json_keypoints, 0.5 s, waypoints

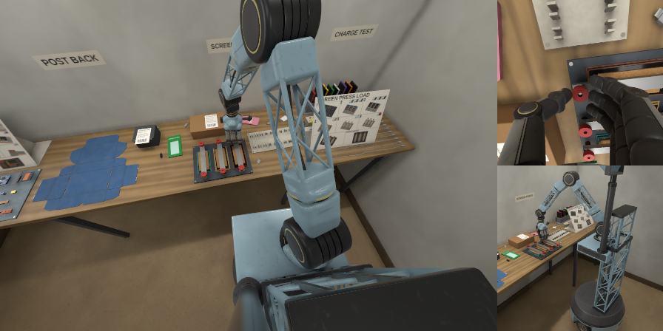R 672 184 59, 0 -1 -100, -99 10 0, 28, tips 0 -27 176, 30 24 178, 0 25 178, -30 24 178. Base. Camera 8 194 805, 52 -7 -85, -14 -99 0
{"arm": {"points": [672.2, 184.3, 178.6, 696.5, 181.2, 58.6, 648.3, 186.2, 58.5], "thumb": [0.0, -26.7, 175.8], "index": [30.3, 23.9, 177.8], "middle": [0.0, 25.0, 178.4], "ring": [-30.3, 23.8, 177.8]}, "base": [0.0, 0.0, 0.000]}

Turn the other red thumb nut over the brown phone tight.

{"arm": {"points": [672.3, 184.2, 178.3, 685.6, 175.1, 58.4, 659.0, 192.2, 58.3], "thumb": [0.0, -11.6, 170.1], "index": [30.3, 17.1, 175.3], "middle": [0.0, 13.4, 175.1], "ring": [-30.3, 16.8, 175.2]}, "base": [-0.1, 0.0, 0.000]}
